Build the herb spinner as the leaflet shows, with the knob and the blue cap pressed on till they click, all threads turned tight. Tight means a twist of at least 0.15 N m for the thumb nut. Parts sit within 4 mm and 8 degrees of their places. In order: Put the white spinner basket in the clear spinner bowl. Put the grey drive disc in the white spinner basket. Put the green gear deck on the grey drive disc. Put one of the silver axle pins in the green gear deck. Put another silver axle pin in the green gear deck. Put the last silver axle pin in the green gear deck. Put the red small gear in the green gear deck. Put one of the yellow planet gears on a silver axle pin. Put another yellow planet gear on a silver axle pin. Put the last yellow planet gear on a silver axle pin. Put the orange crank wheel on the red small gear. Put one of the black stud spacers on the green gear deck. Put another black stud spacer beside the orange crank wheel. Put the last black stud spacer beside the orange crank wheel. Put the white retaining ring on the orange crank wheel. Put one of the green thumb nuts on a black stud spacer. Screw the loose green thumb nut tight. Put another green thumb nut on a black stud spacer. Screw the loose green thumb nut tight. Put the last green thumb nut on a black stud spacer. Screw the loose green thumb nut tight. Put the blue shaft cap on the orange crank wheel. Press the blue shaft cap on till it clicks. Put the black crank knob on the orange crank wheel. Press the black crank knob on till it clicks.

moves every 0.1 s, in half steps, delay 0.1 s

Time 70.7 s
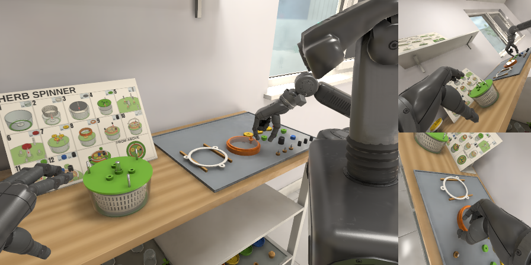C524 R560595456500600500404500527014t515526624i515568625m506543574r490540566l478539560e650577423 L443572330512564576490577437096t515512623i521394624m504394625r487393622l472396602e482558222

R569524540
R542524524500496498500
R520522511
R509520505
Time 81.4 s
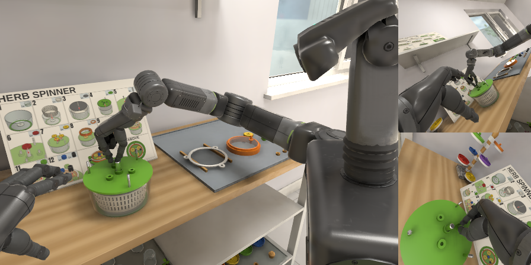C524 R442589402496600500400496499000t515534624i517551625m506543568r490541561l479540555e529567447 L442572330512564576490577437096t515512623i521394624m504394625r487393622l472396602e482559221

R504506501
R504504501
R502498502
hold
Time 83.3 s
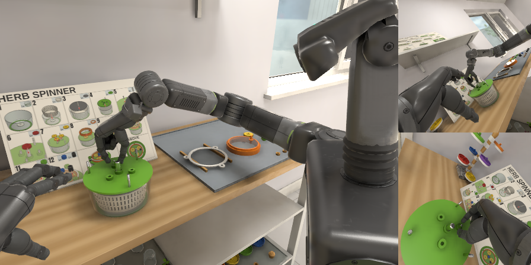C524 R442588403496600500400496499016t515523625i515565626m506543571r490540564l478540557e529566447 L442572330512564576490577437096t515512623i521394624m504394625r487393622l472396602e482559221

R507452503t500503500i500501500m500500502r500500502
R511462504m500500502
R520474509t500502500m500500502
R531482515500502500500l501499501
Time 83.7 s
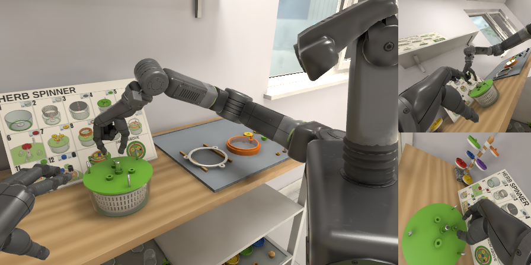C524 R443580403496600500400496499016t515525625i515568626m506543573r490540566l478540559e529563447 L442572330512564576490577437096t515512623i521394624m504394625r487393622l472396602e482559221

R557488528500504500500t500501500
R583494542
R601498549500504500500
R605500552500506498500e595504548
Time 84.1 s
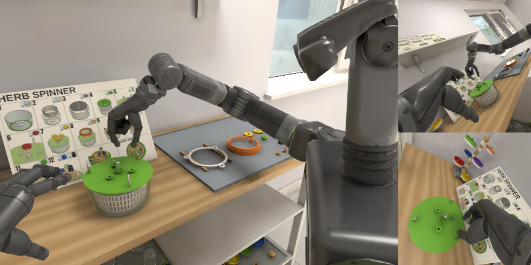C524 R453579408496600500400496501015t515526625i515568626m506543574r490540566l479539560e537563452 L442572330512564576490577437096t515512623i521394624m504394625r487393622l472396602e482559221

R605504552500506498500
R605506552500504498500
R605510550500504498500
R605512550500506498500
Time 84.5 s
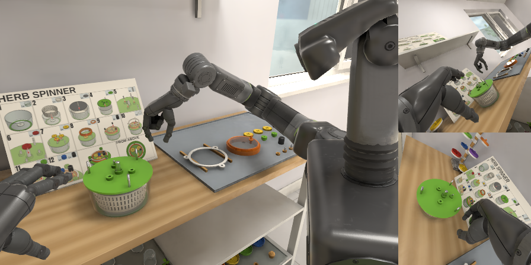C524 R474579418496600500400496505015t515526625i515568626m506543574r490540566l479539560e557565461 L442572330512564576490577437096t515512623i521394624m504394625r487393622l472396602e482559221

R605514550500506498500
R605514550500506498500
R605516550500504498500
R603516551500504498500
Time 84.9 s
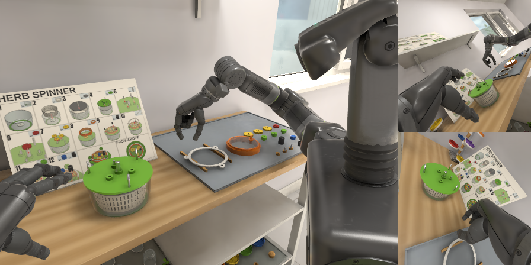C524 R495583428497600500400497509015t515526625i515568626m506543574r490540566l479539560e582568464 L442572330512564576490577437096t515512623i521394624m504394625r487393622l472396602e482559221

R603518549500506498500
R603516549500506498500
R603516549500504498500e627508446
R605518550500504498500
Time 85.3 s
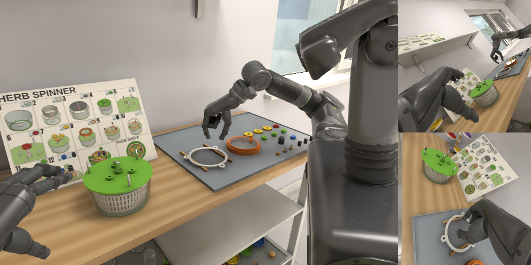C524 R516586438497600500401497513015t515526625i515568626m506543574r490540566l479539560e610569458 L442572330512564576490577437096t515512623i521394624m504394625r487393622l472396602e482559222

R603518551500506498500
R603516551500506498500
R603516551500506498500
R603518549500506498500e575524422
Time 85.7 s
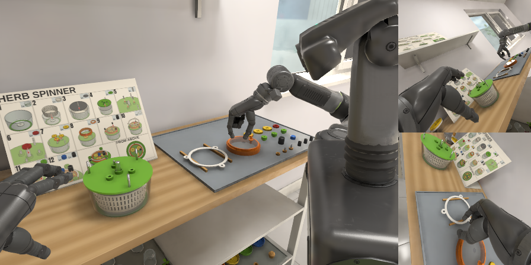C524 R540591450498600500401498516015t515526625i515568626m506543574r490540566l479539560e638572438 L443572330512564576490577437096t515512623i521394624m504394625r487393622l472396602e482559222

R601518549e563528425
R603518551500504498500e552528429
R603518551500506498500e542524435
R601518551500506498500e533524442
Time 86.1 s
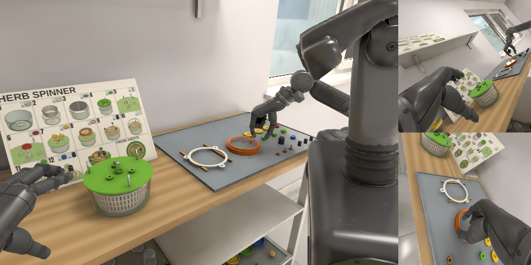C524 R560595460499600500402499520015t515526625i515568626m506543574r490540566l479539560e649578424 L443572330512564576490577437096t515512623i521394624m504394625r487393622l472396602e482559222

R599518549502506498500e526520449
R590520545e520518458
R566520532500504498500e512514472
R542522520500502498500
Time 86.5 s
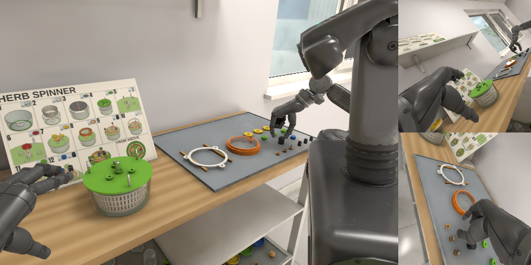C524 R580599469499600500403499523015t515526625i515568626m506543574r490540566l479539560e653581415 L443572330512564576489577437096t515512623i521394624m504394625r487393622l472396602e482559222

R518520509
R509520505
R502518502
R500516500
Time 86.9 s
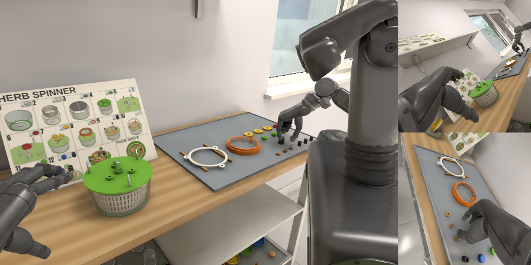C524 R584603471500600500403500524015t515526625i515568626m506543574r490540566l479539560e654583413 L443572330512564576489577437096t515512623i521394624m504394625r487393622l472396602e482559222

hold
hold
R498498500
hold
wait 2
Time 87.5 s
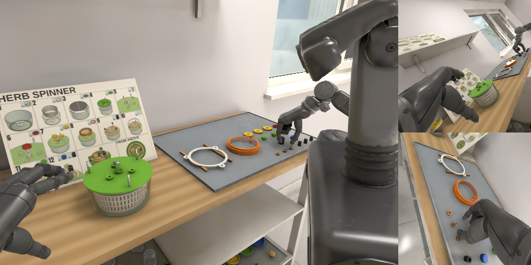C524 R584605471500600500403500524015t515526625i515568626m506543574r490540566l479539560e654584413 L443572330512564576490577437096t515512623i521394624m504394625r487393622l472396602e482559222

hold
R496500499
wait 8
R497504494t500503500i500496500
R496510490t500505500i500493500
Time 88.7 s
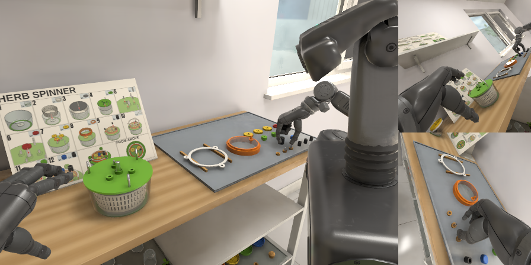C524 R584605471500600500403500524015t515526625i515568626m506543574r490540566l479539560e654584413 L443572330512564576489577437096t515512623i521394624m504394625r487393622l472396602e482559222

R496518488t500505500i500493500
R496520488t500505500i501493500
R497518492t500505500i501493500
R497514496t500505500i501493500
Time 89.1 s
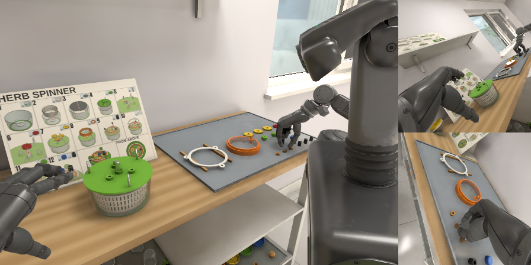C524 R583609469500600500403500524004t515532625i516559626m506543574r490540566l479539560e654585411 L443572330512564576489577437096t515512623i521394624m504394625r487393622l472396602e482559222

Rt500505500i501493499
Rt500505500
Rt500502499i500496499
Rt500505498i500494498m500500498r500500498l500500499
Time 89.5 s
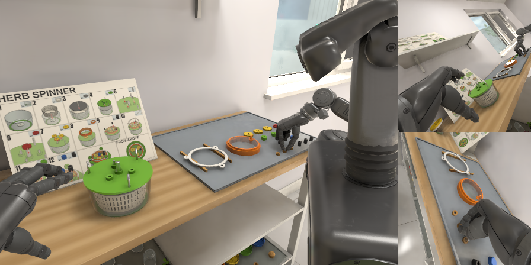C524 R583610469500600500403500524000t515536625i517554626m506543574r490540566l479539560e655585410 L443572330512564576489577437096t515512623i521394624m504394625r487393622l472396602e482559222

Ri501493498m500500497r500500497l500500498
Rt500506498i501493498m500500497l500500497
Rm500500497r500500497
hold
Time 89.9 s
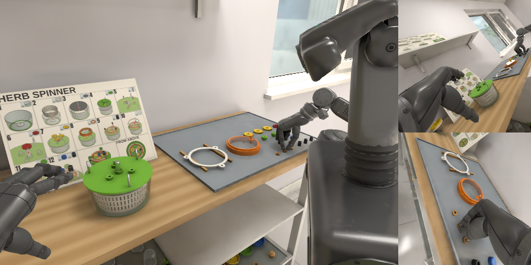C524 R583611469500600500403500524000t515536624i516553626m506543571r491540563l479539557e655585410 L443572330512564576490577437096t515512623i521394624m504394625r487393622l472396602e482559222

Rm500500498r499501498l500501499
hold
hold
R500484500
R498470498
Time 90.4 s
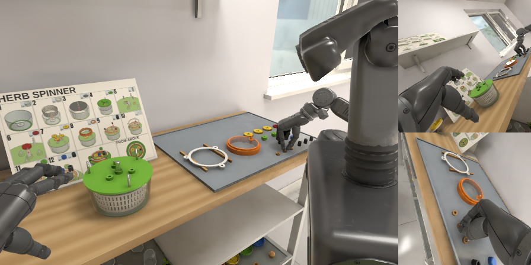C524 R583611469500600500403500524000t515536624i516553626m506543569r490541561l478540556e655585410 L443572330512564576490577437096t515512623i521394624m504394625r487393622l472396602e482559222

R491458495
R484454490
R471458482e497488517
R456466475e493490521
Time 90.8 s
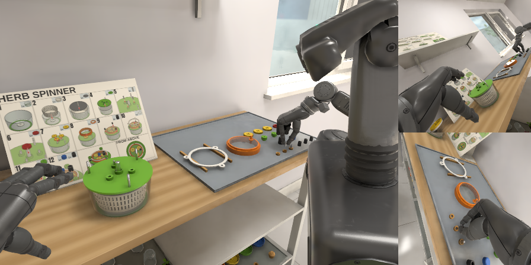C524 R582603468500600500403500524000t515536624i516552626m506543569r490541561l478540556e654582412 L443572330512564576489577437096t515512623i521394624m504394625r487393622l472396602e482559222

R431472460e489484530
R411476449e484478539
R400478443500502500500e475472550
R398478441e465472562
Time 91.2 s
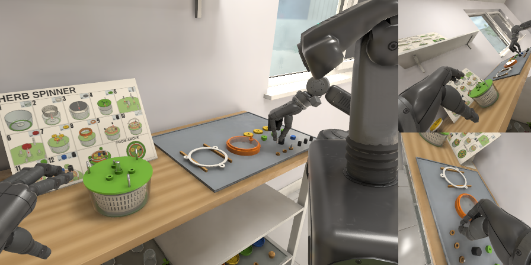C524 R567597459500600500403500524000t515536624i516552626m506543569r490541561l478540556e651578421 L443572330512564576489577437096t515512623i521394624m504394625r487393622l472396602e482559222

R397478439
R400478441t502506499l501500499
R402478440
R400478441
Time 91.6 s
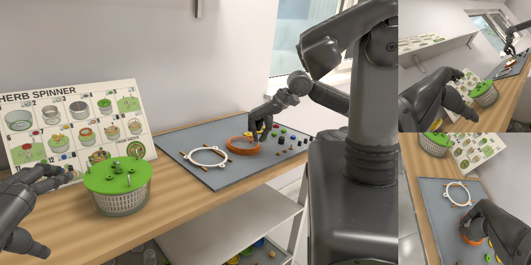C524 R546593448500600500403500525000t515535625i516552626m506543569r490541561l479540555e640571437 L443572330512564576489577437096t515512623i521394624m504394625r487393622l472396602e482559222

R400478441e391482594
R400478441e371492593
R400476441
R402478440
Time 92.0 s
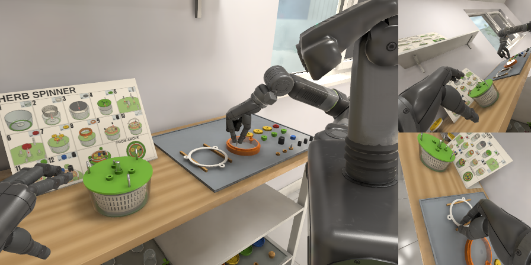C524 R526589436500600500403500525000t515535625i516552626m506543569r490541561l479540555e615568455 L443572330512564576490577436096t515512623i521394624m504394625r487393622l472396602e482559222

R402478440
R401478438500502500500
R399476439e331496518
R401476438
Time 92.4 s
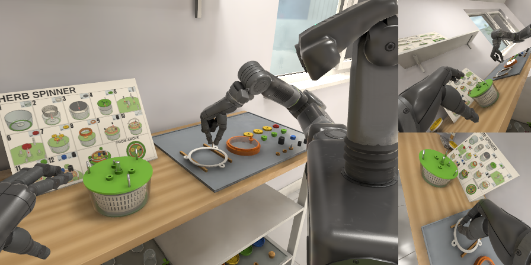C524 R505584424500600500403500526000t515535625i516552626m506543569r490541561l479540555e580569464 L442572330512564576490576436096t515512623i521394624m504394625r487393622l472396602e482559222

R401478438
R403480438
R401482438
R402484440
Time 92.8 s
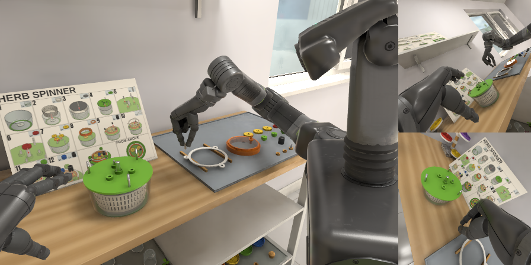C524 R485580412501600500403501526000t516535625i516552626m506543569r490541561l479540555e552566459 L442572330512564576490577436096t515512623i521394624m504394625r487393622l472396602e482559221

R401488438
R402492440e407484448
R402494440e412482441
R402496442500502502500e419484438
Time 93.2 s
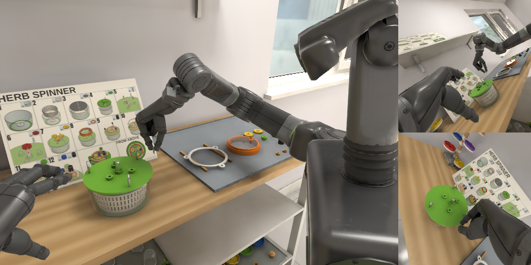C524 R467579402501600500403501526000t516535625i516552626m506543569r490541561l479540555e536564451 L442572330512564576490577437096t515512623i521394624m504394625r487393622l472396602e482559221

R410500445t500507498i501495499
R424504453
R446512468
R469516483
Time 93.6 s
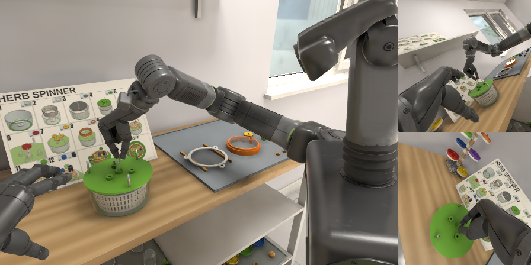C524 R448579390501600501404501527000t515536625i517552626m506543569r490541561l479540555e521561439 L442572330512564576490577437096t515512623i521394624m504394625r487393622l472396602e482559221

R487520494498500502500
R496520499
R500520500
R502518502
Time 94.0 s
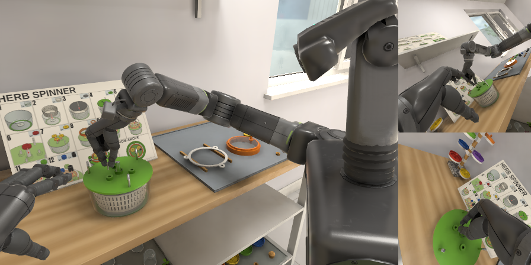C524 R443583388500600500404500527000t515536625i517552626m506543569r490541561l479540555e518564436 L442572330512564576490577437096t515512623i521394624m504394625r487393622l472396602e482559221

R502510502
R502502502
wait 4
R504498501
R507498503
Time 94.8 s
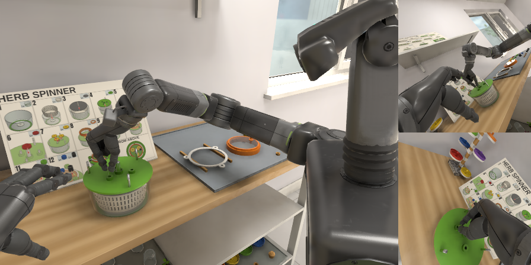C524 R443586388500600500404500527000t515536625i517552626m506543569r490541561l479540555e518565436 L442572330512564576490577437096t515512623i521394624m504394625r487393622l472396602e482559221

hold
hold
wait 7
R502500500501500506500
R500504500504500514500
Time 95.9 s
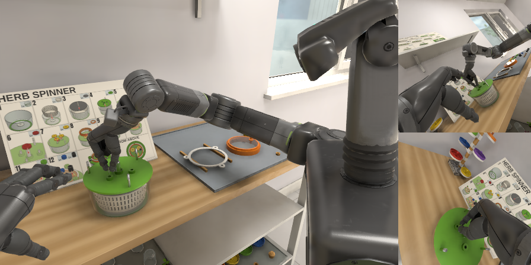C524 R444586388500600500404500527000t515536625i517552626m506543569r490541561l479540555e518565437 L442572330512564576490577437096t515512623i521394624m504394625r487393622l472396602e482559221

R502506502504500512500
R502506502
R502506502
R502506502
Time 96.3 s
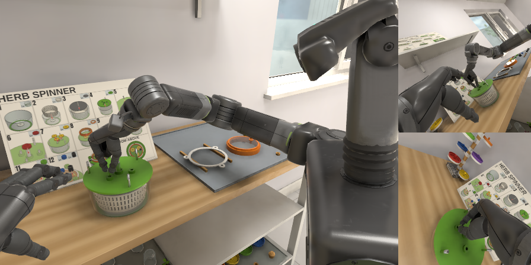C524 R443587388494600502404493527000t515536625i517552626m506543569r490541561l479540555e519566438 L442572330512564576490577437096t515512623i521394624m504394625r487393622l472396602e482559221

R502504502
R502502502
R502502502
R502496502
